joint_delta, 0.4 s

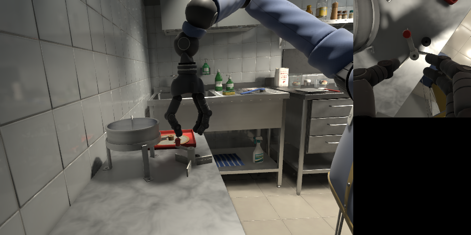R joints 135 26 -116 126 -63 29 -40, 581 -52 952, 2 1 -100, -67 -75 -2, 48, tips 0 -36 176, 15 35 178, -15 34 178. Torso joints 487. Camera 345 583 1147, 39 -89 -22, -92 -39 -5

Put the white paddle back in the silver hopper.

R491497498501499498511501t500500500i500500500m500500500
